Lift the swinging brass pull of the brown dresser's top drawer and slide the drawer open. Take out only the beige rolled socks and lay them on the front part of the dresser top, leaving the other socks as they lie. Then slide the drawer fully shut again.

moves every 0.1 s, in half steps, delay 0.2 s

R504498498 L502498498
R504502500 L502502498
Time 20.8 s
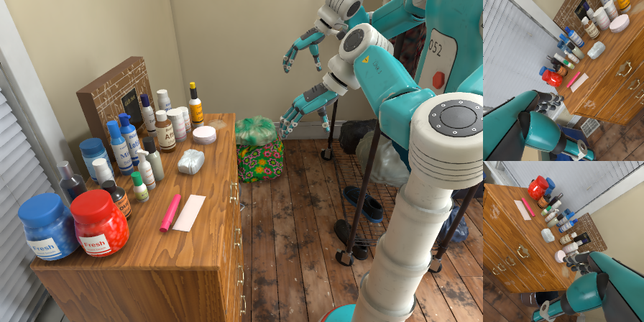C536 R536565436500600500400500502064t510492581i514569582m503570583r492570580l481569568e586554471 L528572375500600500600500498064t510508581i514431582m503430583r492430580l481431568e559546323

R502510500e498512500 L504510498e502522504
R502522500e496524500 L504522500e504542506
R502532498e494534500 L502532500e504552508
R502540498e498540500 L502542498e504556506
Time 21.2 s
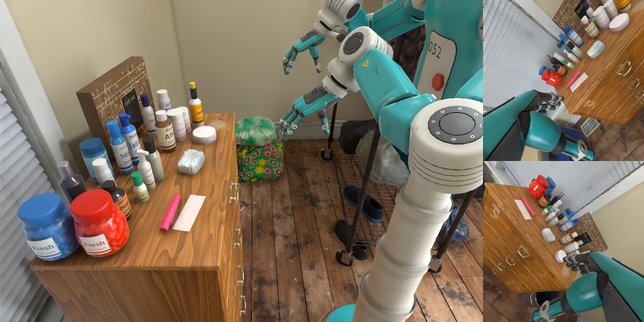C536 R536568436500600500400500502064t510492581i514569582m503570583r492570580l481569568e586557471 L528574375500600500600500498064t510508581i514431582m503430583r492430580l481431568e559551324

R502550498e502544500 L502550498e508562506
R504548500e502544500 L504548500e506558506
R504544500e500542500 L504546500e504554504
R504542498e498542500 L502542498e502552504
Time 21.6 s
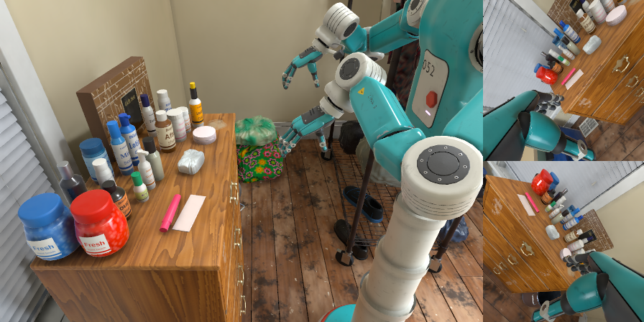C536 R536577436500600500400500502064t510492581i514569582m503570583r492570580l481569568e586563472 L528583375500600500600500498064t510508581i514431582m503430583r492430580l481431568e561561325

R502542498e496542500 L502540498e502550504
R502538500e496542500 L502538498e500548504
R504538500e496542500 L502540498e500548504
R504540498e496542500 L504542500e500550506
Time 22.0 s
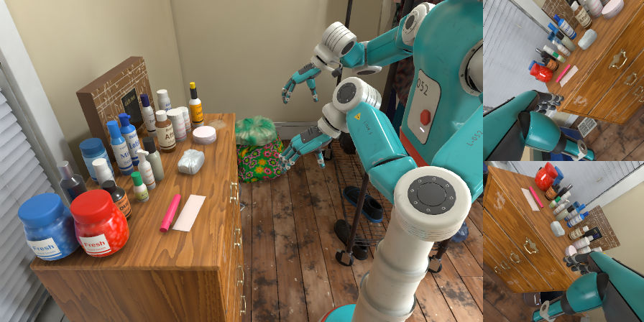C536 R536586436500600500400500502064t510492581i514569582m503570583r492570580l481569568e586573472 L528593375500600500600500498064t510508581i514431582m503430583r492430580l481431568e561572326

R502542498e496542500 L504540500e502550506
R502542500e498542500 L502540498e502550504
R504540500e496542500 L502540498e502550504
R504538498e494542500 L502540498e500548506
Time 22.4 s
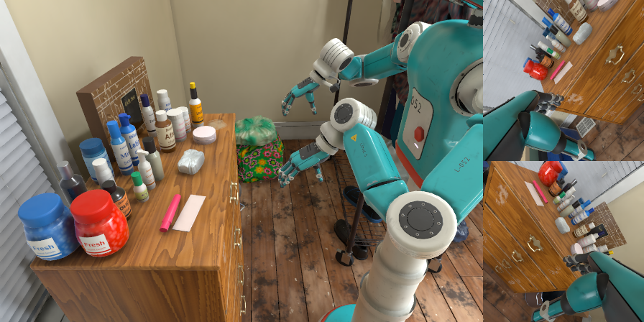C536 R536597436500600500400500502064t510492581i514569582m503570583r492570580l481569568e586584472 L528603375500600500600500498064t510508581i514431582m503430583r492430580l481431568e562586327

R502540498e496542500 L502540500e500550506
R502540500e496540500 L502540500e500550506
R502540500e496538502 L504540498e502552506
R500542500e494538502 L504540498e502552506
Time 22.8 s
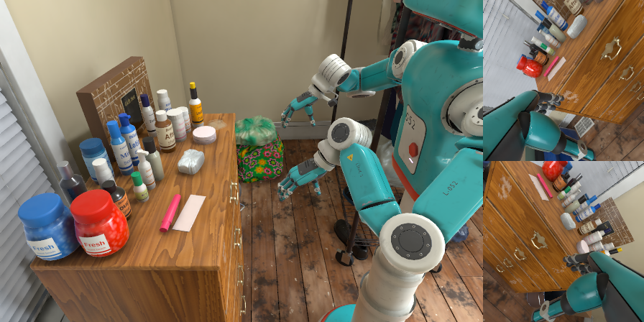C536 R536606436500600500400500502064t510492581i514569582m503570583r492570580l481569568e586593473 L528612375500600500600500498064t510508581i514431582m503430583r492430580l481431568e562597328

R500538498e492540500 L502536498e500552508
R502528498e488538500 L502528498e496548510
R502516500500500498500e490524500 L502516498e498534510
R502506500 L502504500e502516508
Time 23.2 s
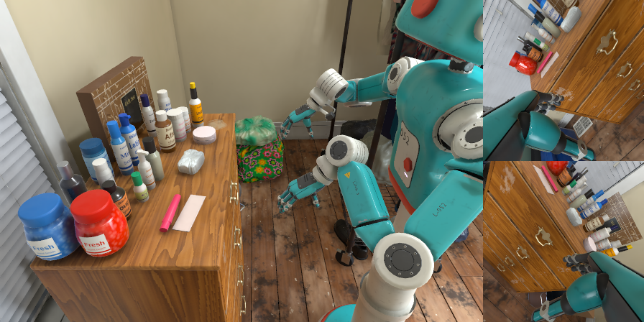C536 R535613436501600500400500502064t510492581i514569582m503570583r492570580l481569568e585599473 L528619375500600500600500498064t510508581i514431582m503430583r492430580l481431568e562606329

Le502504504
hold
hold
hold
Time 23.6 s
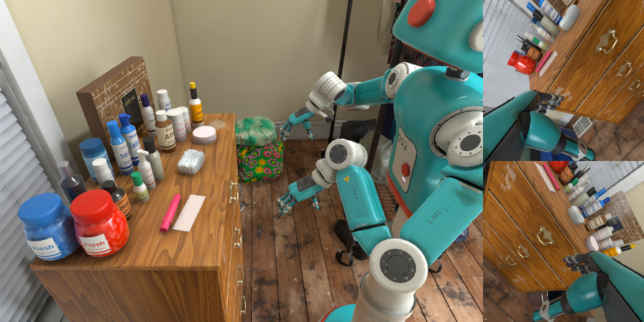C536 R536615436502600500400502502064t510492581i514569582m503570583r492570580l481569568e584602473 L528621375500600500600500498064t510508581i514431582m503430583r492430580l481431568e562610330

Re500494504
R502500498500500502500e500472516
Re498454524
Re496450522
Re496454516
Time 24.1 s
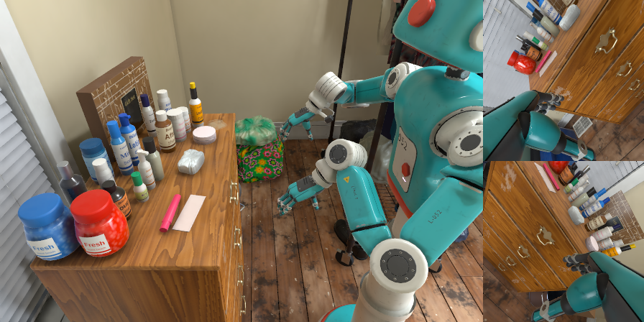C536 R535615436501600500400501502064t510492581i514569582m503570583r492570580l481569568e584596476 L528621375500600500600500498064t510508581i514431582m503430583r492430580l481431568e562610330

Re496460512
Re496464508
Re496470506
Rt500501500i500499500m500499500r500499500l500499500e496476504
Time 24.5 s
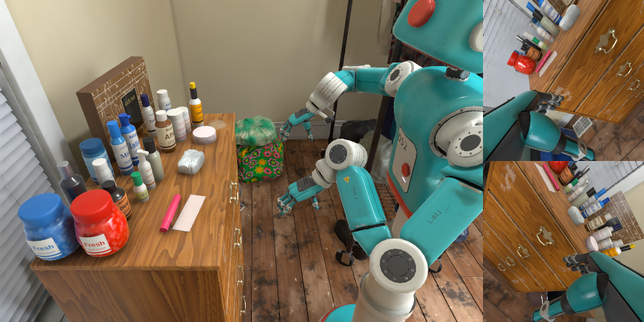C536 R535615436501600500400501502064t510492581i514569582m503570583r492570580l481569568e584587479 L528621375500600500600500498064t510508581i514431582m503430583r492430580l481431568e562610330

R494502502500496500500t500512501i500488501m500488500r500488500l500491504 L504506496500502502500
R482508508500492500500t500514501i500487501 L508512496502506504500
R462522516500486502500t500512500i500489500m500488500r500489500l500491503 L512526494504512508500
R438534525500480506500t500510500i500490500m500488500r500488500l501484501 L518542492506520512500
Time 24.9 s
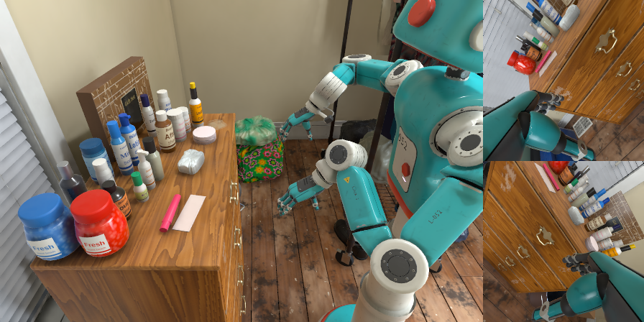C536 R535615437501600500400501501060t510496582i514565583m503566583r492566581l481566569e584583480 L528621375500600500600500497064t510508581i514431582m503430583r492430580l481431568e563610330

R426546523498480512500t500512500i500490500m500488500r500488500e480518490 L524552490508526516500
R424552515496482520500t500504500i500498500m500498500r500494500l500495500e476528484 L526554490508526518500
R432554503496488528500t501515497i500493499m500497499r500495500l500498500 L530556490508526518500
R446552488494496534500t500503500i500496500m500496500 L536558490508528516500
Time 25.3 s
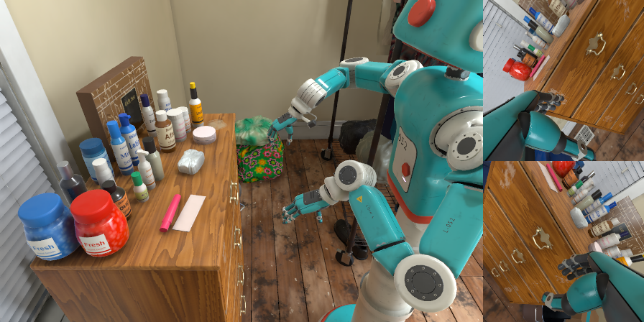C536 R522622441497600499401497488028t510512582i514550583m503550583r492550581l482548572e582586479 L531629374492600505598509484064t510508581i514431582m503430583r492430580l481431568e572612322

R460548478494500536500t501513496i500491498m500495499 L540556490508528516500
R472544470494504536500t500497501i500499500m500497500 L544554490508528518500
R480540466496506536500 L548554490508526516500
R486534466496508538500 L550552492506526516500
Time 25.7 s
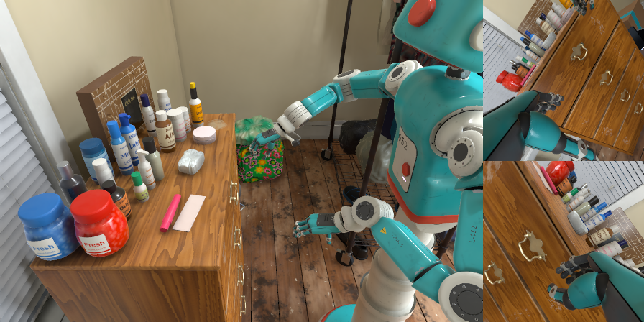C536 R509634440474596495405474484013t510521581i514543583m503545583r492545581l482546572e579595475 L538642372481597513591523465064t510508581i514431582m503430583r492430580l481431568e586610313

R492532466496510538500 L552550492506524516500
R494532464496512536500 L552548492508524514500
R496530466498512536500e527572420 L552544494508524514500
R496526466498512536500e527564410 L552542496506522514500
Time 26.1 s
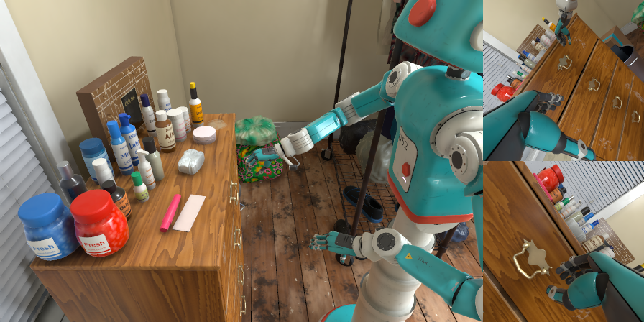C536 R504642431446584494417445491017t510518582i514544583m503544583r492545581l482546572e584615461 L550655370472593524578537449064t510508581i514431582m503430583r492430580l481431568e600608310

R498524470500512534500e523550406 L552542494504520512500
R500526472502510528500 L552540492504518510500
R500524474502508524500 L548534492504516508500
R498516478500504520500e482502476 L534524496502512506500
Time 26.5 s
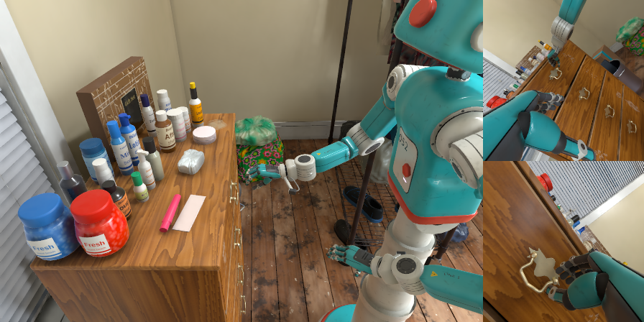C536 R502647425428569498431428499017t510518582i514544583m503544583r492545581l482546572e588625446 L559663369468589532566545440064t510508581i514431582m503430583r492430580l481431568e615612317

R498506484500502516500 L520516498502508506500
L510506500
R502498498500500504500
hold
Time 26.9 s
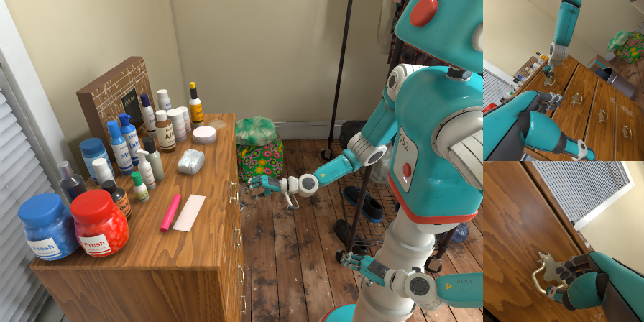C536 R501651420419558502442419501017t510518582i514544583m503544583r492545581l482546572e586626439 L566669368467587537558550435064t510508581i514431582m503430583r492430580l481431568e624614327

L502500500
hold
hold
hold
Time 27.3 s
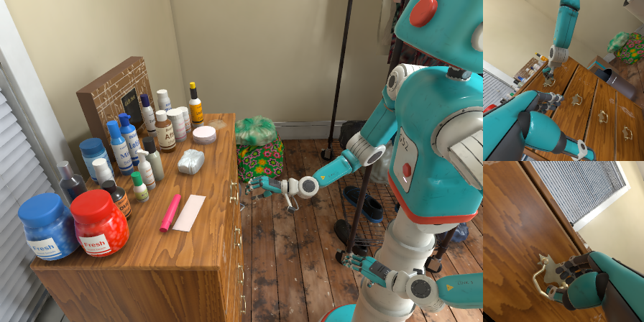C536 R501651420418557502443418501017t510518582i514544583m503544583r492545581l482546572e585626439 L567669367467586538557550435064t510508581i514431582m503430583r492430580l481431568e625614328

hold
R502498502 L502498502
R504498502
R504498502
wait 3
R500496500e488494514
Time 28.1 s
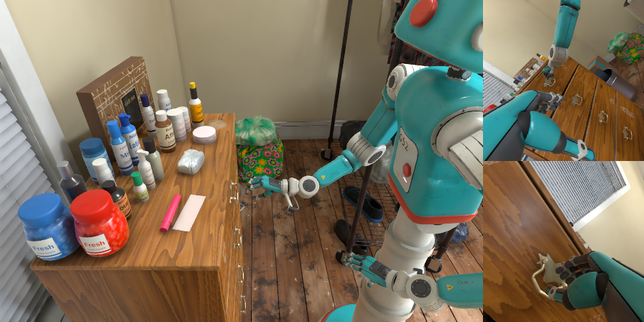C536 R502651420418557502443418501017t510518582i514544583m503544583r492545581l482546572e586626439 L567669368467586538557550435064t510508581i514431582m503430583r492430580l481431568e625614328

Re478488528
Re474484530
Re470480528
Re468478526
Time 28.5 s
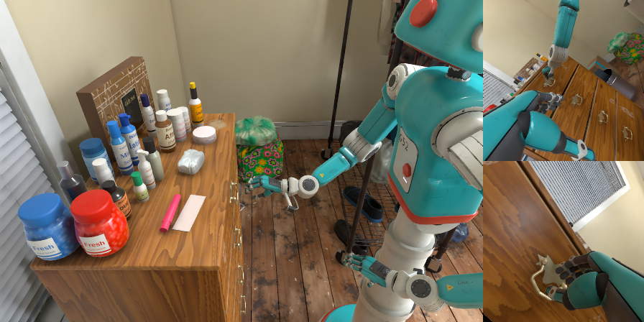C536 R502651420418557502443418501017t510518582i514544583m503544583r492545581l482546572e584625442 L567669368467586538557550435064t510508581i514431582m503430583r492430580l481431568e625614328

R502498500e466478522
Re466476518
Re466476512
Re466476508
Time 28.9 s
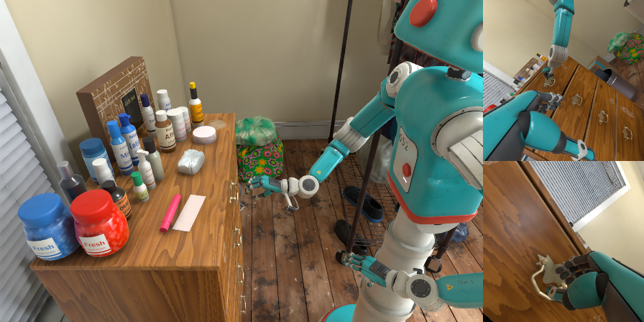C536 R502651420418557502443418501017t510518582i514544583m503544583r492545581l482546572e577620448 L567669368467586538557550435064t510508581i514431582m503430583r492430580l481431568e625614328

Re464474506
Re464474502
Re472480498
hold
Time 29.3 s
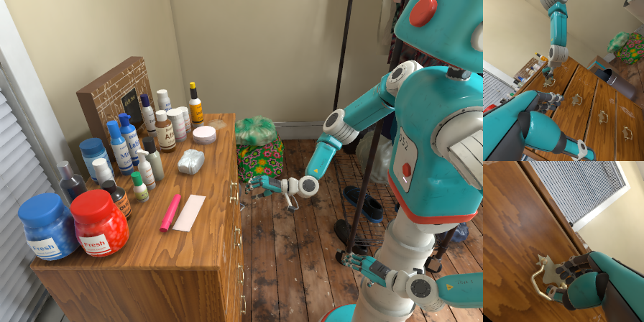C536 R502651421418557502443418501017t510518582i514544583m503544583r492545581l482546572e570615451 L567669368467586538557550435064t510508581i514431582m503430583r492430580l481431568e625614328

hold
hold
R494506500
R484514500
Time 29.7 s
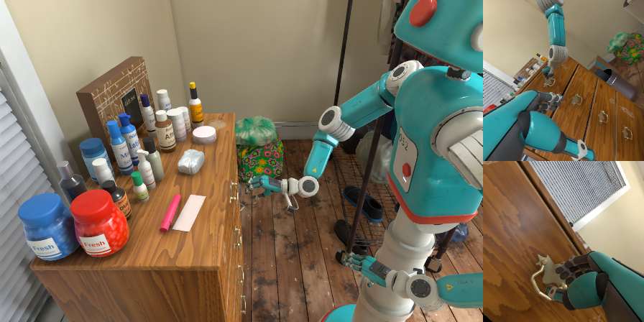C536 R502651421418557502443418501017t510518582i514544583m503544583r492545581l482546572e566612451 L567669368467586538557550435064t510508581i514431582m503430583r492430580l481431568e625614328

R476524500498500500500
R470528500
R472526500
R478518500
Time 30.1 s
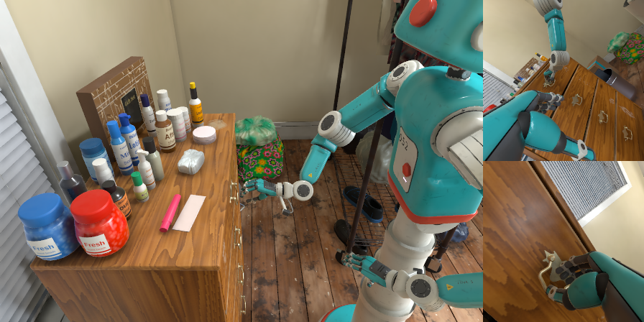C536 R496656421418557501443418501017t510518582i514544583m503544583r492545581l482546572e565614443 L567669368467587538557550435064t510508581i514431582m503430583r492430580l481431568e625614328

R486512500
R492506502
R496502500
hold
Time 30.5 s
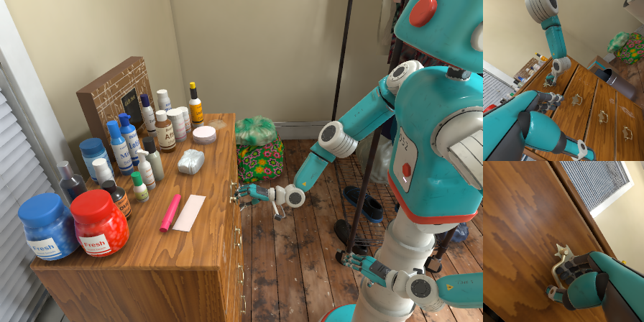C536 R492659421418557501443418502017t510518582i514544583m503544583r492545581l482546572e564615435 L567669368467586538557550435064t510508581i514431582m503430583r492430580l481431568e625614328

R502498500
hold
Rt500506500i500495500m500495500r500494500l500495500
hold
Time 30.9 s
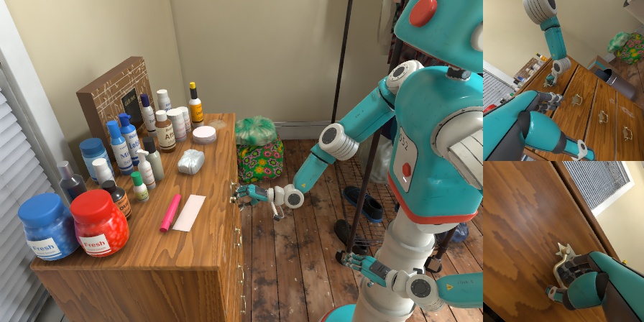C536 R492659421418557501443418502017t510518582i514544583m503544583r492545581l482546572e563616432 L567669368467586538557550435064t510508581i514431582m503430583r492430580l481431568e625614328

Rt500506500i500495500m500495500r500494500l500495500
Rt500506500i500494500m500495500r500494500l500495500
Rt500505500i501500500m500495500r500494500l500495500
Rt500505500m500495500r500495499l500495500
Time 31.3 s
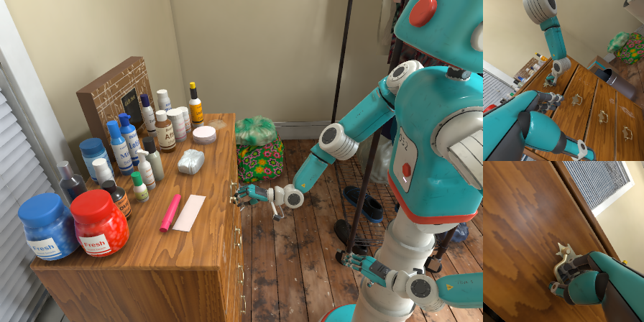C536 R492659421418557501443418502006t510524582i513539583m503539583r492538581l482541572e563616432 L567669368467586538557550435064t510508581i514431582m503430583r492430580l481431568e625614328

R504498500t500506499i500495499m500499500r500496499l500498500
R508496500t502517491i499489496m500497497r501496498l500498499
R512494500500500502500t504529480i499482491m501494495r501495497l501497499
R518488500500500504500t506533472i499479487m501492494r501494497l501496499
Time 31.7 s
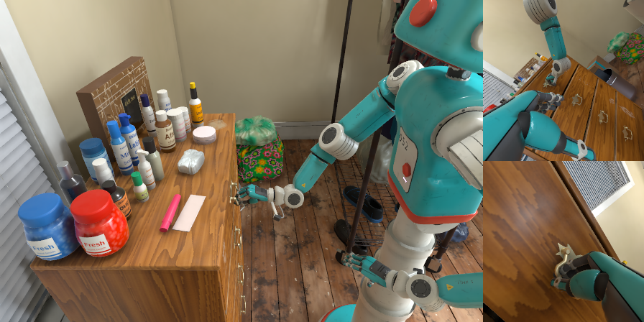C536 R492659421418557502443418501000t510529582i513536583m503534582r491534581l482538573e564616434 L567669368467586538557550435064t510508581i514431582m503430583r492430580l481431568e625614328

R526480500500500506500t506530474i499480488m500493496r501496498
R534478502500500506500t505525480i499482490m500495498
R546482500500500504500t504518488i499485493m500497499l500495499
R566486499t505520485i498483491m500496498
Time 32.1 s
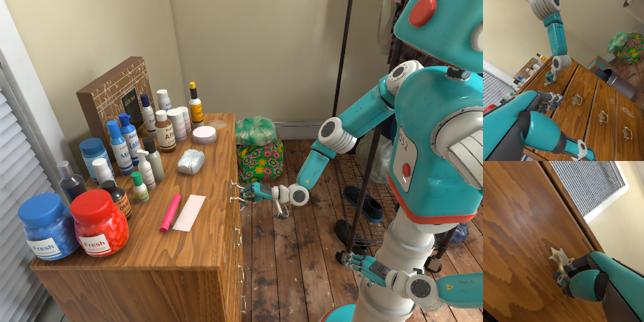C536 R497656421416554502446416501000t510536579i514534582m503531580r493529578l483538573e565615442 L567669368467587538557550435064t510508581i514431582m503430583r492430580l481431568e625614328

R582490499498500502500t506523482i498481489m501495498l499494498e526498546
R592494499t507524480i498479488e528500538
R598498499500500502500i498480488m500496498e534504532
R600500499t506524479
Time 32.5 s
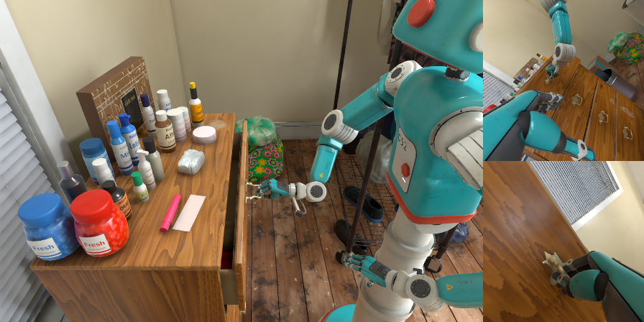C536 R512654420416554501446416501000t510536579i514534582m504528578r493529578l482537573e571614452 L567669368467586538557550435064t510508581i514431582m503430583r492430580l481431568e625614328

R598500499
R598502499
R598502499
R594500499
